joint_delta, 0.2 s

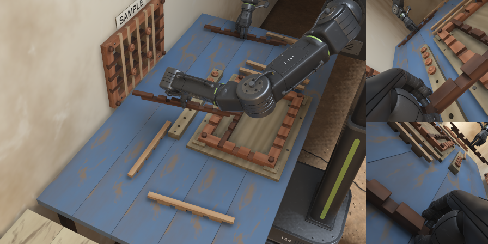R joints 62 47 -102 53 138 -60 -112, 490 -322 15, 0 -1 -100, -7 100 -1, 14, tips 12 25 104, 20 51 106, 5 52 105, -8 34 53, -17 32 48. L joints 44 60 -59 77 109 -65 -80, 489 324 107, 0 0 -100, -15 99 0, 14, tips 13 -25 104, 20 -51 105, 6 -51 106, -9 -36 47, -18 -35 42. Torso joints 841. Base. Camera 22 1309 1102, 31 -64 -71, -90 -45 1

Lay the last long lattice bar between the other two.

R546532464562505510528487t502513496i498493498m500495498r500500498l501500499 L499500500500500501499486t501488496i499506498m500507498r500500500l500500500 T501 B500500500
